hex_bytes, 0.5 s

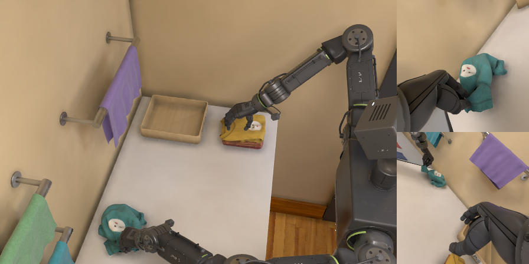R 140 1120 1020, -17 98 -2, -98 -17 -7, 51, tips 13 7 104, 17 71 106, 3 71 105, -10 71 102, -24 73 92. L -209 1246 631, -11 99 5, 87 12 -48, 0, tips 12 -28 105, 18 -40 105, 4 -40 106, -11 -38 102, -23 -40 92. Base. Camera 2121, 0 75 67, 100 0 0

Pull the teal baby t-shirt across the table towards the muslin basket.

8008008008008008005D68008008008008008008008008008008008008008008008B38664BF952810835FFF800800800800800800800800800800800800800800800800800800
